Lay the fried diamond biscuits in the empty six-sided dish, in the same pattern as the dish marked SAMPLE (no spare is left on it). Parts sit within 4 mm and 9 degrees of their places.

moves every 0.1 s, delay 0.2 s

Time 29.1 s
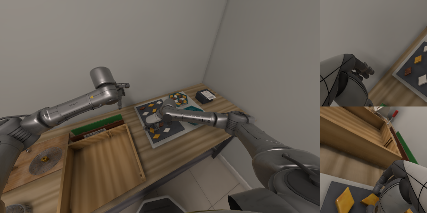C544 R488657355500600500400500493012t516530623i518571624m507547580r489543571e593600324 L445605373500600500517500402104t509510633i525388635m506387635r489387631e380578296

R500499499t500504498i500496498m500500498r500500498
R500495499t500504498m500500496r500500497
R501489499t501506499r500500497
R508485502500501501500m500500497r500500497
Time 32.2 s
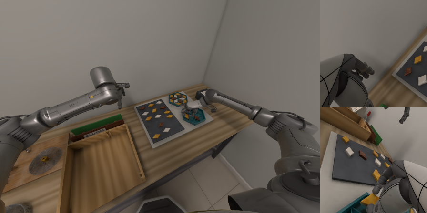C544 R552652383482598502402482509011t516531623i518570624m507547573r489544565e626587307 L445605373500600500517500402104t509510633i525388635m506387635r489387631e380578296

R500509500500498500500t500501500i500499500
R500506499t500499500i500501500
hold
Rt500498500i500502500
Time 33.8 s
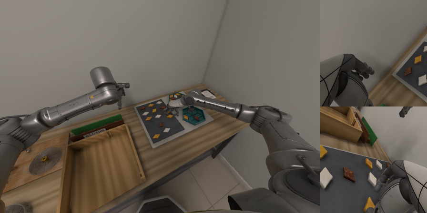C544 R516648382491600502404491525020t516525622i517577623m507547580r489543571e611589320 L445605373500600500517500402104t509510633i525388635m506387635r489387631e380578296

R444503497499507497500
R445504497499507497500
R452505497500507497500
R461506497500507497500
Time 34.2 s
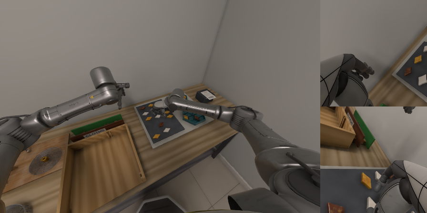C544 R493650381496600500406496534020t516525622i517577623m507547580r489543571e593595326 L445605373500600500517500402104t509510633i525388635m506387635r489387631e380578296

R475508497500505498500
R485507498500504499500
R494504499500502499500
hold
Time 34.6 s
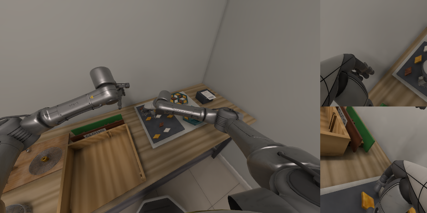C544 R480653380499600500409500542020t516525622i517577623m507547580r489543571e581600328 L445605373500600500517500402104t509510633i525388635m506387635r489387631e381578296

R501500499
hold
hold
hold
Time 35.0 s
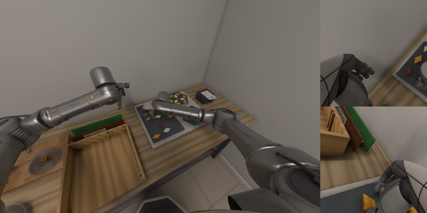C544 R480653381500600500409500542020t516525622i517577623m507547580r489543571e580600328 L445605373500600500517500402104t509510633i525388635m506387635r489387631e380578296

R501499499
R502500499
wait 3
R501504499
R501509499t500501500i500499500
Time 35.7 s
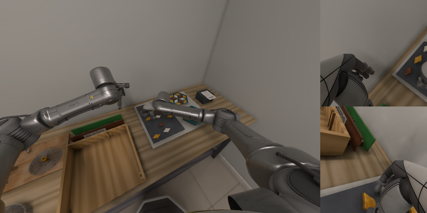C544 R480654381500600500409500542020t516525622i517577623m507547580r489543571e580600328 L445605373500600500517500402104t509510633i525388635m506387635r489387631e380578296

R501509499t501505500i501495500
R500505499
Rt501505500i501495500
Rt501504500i500495500
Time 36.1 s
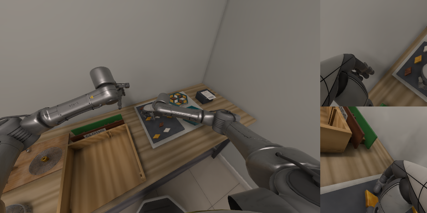C544 R481657381500600500409500542014t516529622i518573623m507547580r489543571e580602327 L445605373500600500517500402104t509510633i525388635m506387635r489387631e380578296

Rt501504500
Rt500502499i500498499m500500499
R501494499t500503499i500498499m500500497r500500497
R502489499500501500500t500504499i500496499m500500496
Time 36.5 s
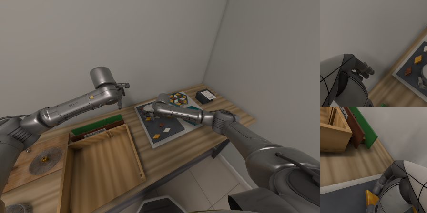C544 R480657381500600500409500542011t516531622i518570624m507547580r489543571e580602327 L445605373500600500517500402104t509510633i525388635m506387635r489387631e380578296

R509485499500504499500t500504499r500500497
R518484497499507498500t500504499i501496499m500500497r500500497
R533486497499510498500
R544488496498511498500t500504499m500501497r500501498
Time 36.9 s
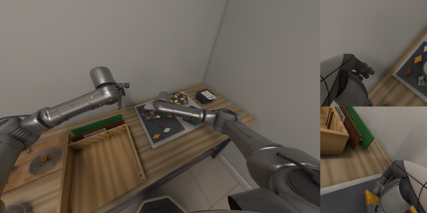C544 R484652380501600499412502547011t516531622i518570624m507547576r489543567e584600327 L445605373500600500517500402104t509510633i525388635m506387635r489387631e381578295

R552491496498511498500
R555494496498511497500
R556496496498512497500e539490485
R556497496498512497500
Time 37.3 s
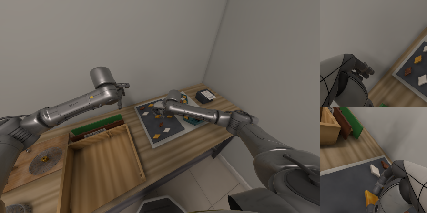C544 R505648379504600497421505561012t516531622i518570624m507548573r489544565e600598321 L445605373500600500517500402104t509510633i525388635m506387635r489387631e380578296

R555498495497511498500
R555499495497511498500
R556500496497512497500
R556501496497512497500
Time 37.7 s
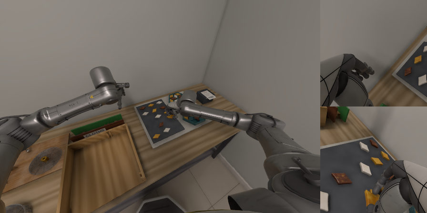C544 R529647377506600493433509573012t516531622i518570624m507548573r489544565e616594312 L445605373500600500517500402104t509510633i525388635m506387635r489387631e380578296

R555502495497511498500
R554503496498511498500
R547505496498511498500
R539506497497511498500
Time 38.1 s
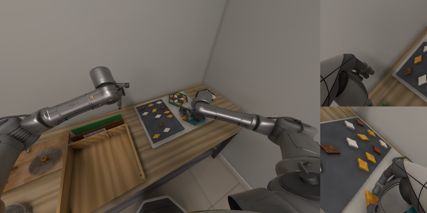C544 R553648376507599488447514583012t516531622i518570624m507548573r489544565e629588302 L445605373500600500517500402104t509510633i525388635m506387635r489387631e380578296

R526506498498509498500
R515506499499506498500
R506504499499503499500
hold
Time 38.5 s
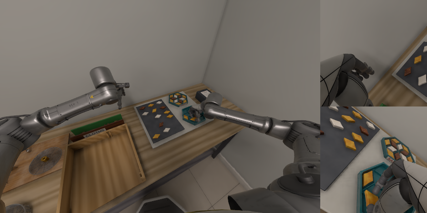C544 R565651375507598484458518589012t516531622i518570624m507548573r489544565e634586297 L445605373500600500517500402104t509510633i525388635m506387635r489387631e380578296

hold
hold
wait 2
R498498498
hold
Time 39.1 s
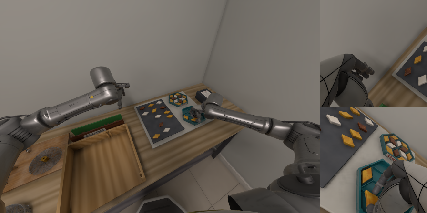C544 R566652375507598483459518589012t516531622i518570624m507548573r489544565e634586297 L445605373500600500517500402104t509510633i525388635m506387635r489387631e380578296

hold
hold
R499505499
R500510499t500503500i500497499
